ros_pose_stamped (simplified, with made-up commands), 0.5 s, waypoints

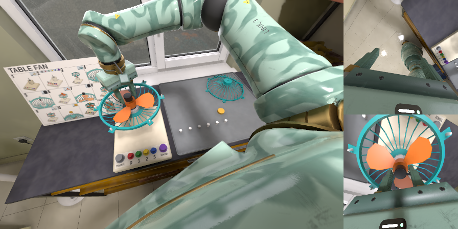R 496 -72 231, 0 0 -100, -26 97 0, 44. L 305 417 386, 0 -1 -100, 28 -96 0, 110. Base. Head -34 55. Camera 136 -40 557, 48 -32 -82, -55 -83 0
right_pose: {position: {x: 0.4959, y: -0.0715, z: 0.2311}, orientation: {x: 0.129, y: -0.992, z: -0.001, w: 0.002}}
right_gripper: {position: 0.0440}
left_pose: {position: {x: 0.3052, y: 0.4173, z: 0.3859}, orientation: {x: 0.990, y: 0.143, z: -0.002, w: 0.002}}
left_gripper: {position: 0.1100}
base: {forward: 0.0000, left: 0.0000, turn_left: 0.000}
head: {pan: -0.588, tilt: 0.956}

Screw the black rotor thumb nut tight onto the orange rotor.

right_pose: {position: {x: 0.4953, y: -0.0720, z: 0.2311}, orientation: {x: 0.127, y: -0.992, z: -0.004, w: 0.000}}
right_gripper: {position: 0.0000}
left_pose: {position: {x: 0.3052, y: 0.4171, z: 0.3859}, orientation: {x: 0.990, y: 0.143, z: -0.002, w: 0.002}}
base: {forward: -0.0001, left: 0.0000, turn_left: 0.000}
